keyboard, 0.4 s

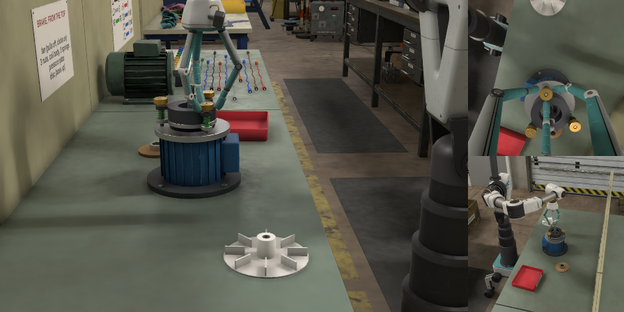R -56 284 1142, 0 100 0, -99 0 15, 33, tips 0 -23 199, 20 12 200, -19 12 199. Base. Camera 466, 0 32 95, 100 1 0

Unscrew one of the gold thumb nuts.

> d1 s1 e51 z11 thumb 0 -1 1
